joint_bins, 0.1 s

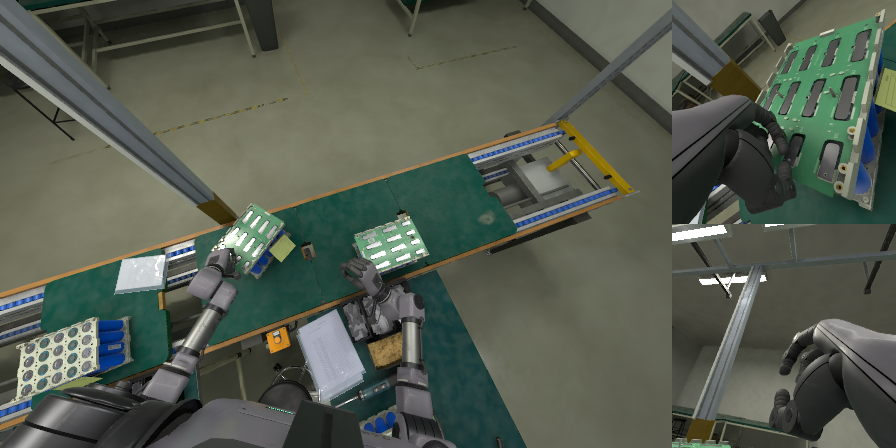R joints -13 -2 86 118 -71 -97, 346 22 1107, 28 93 -24, 38 12 92, 7, tips 16 31 108, 22 62 109, 5 43 74, -11 40 66, -27 38 59. L joints -27 22 94 -7 -37 47, 308 443 948, -1 -1 -100, -89 -46 1, 0, tips 15 -35 109, 22 -57 109, 5 -43 74, -11 -40 66, -27 -37 59. Torso joints 742. Base. Camera 215 11 1829, 35 7 -93, 20 -98 0

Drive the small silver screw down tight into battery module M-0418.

128 128 128 128 128 128 19 128 128 128 128 128 128 128 128 128 128 128 128 128 128 128 136 119 124 110 103 164 1 128 128 128 128 128 128 128 128 128 128 128 128 128 128 128 128 128 128 128
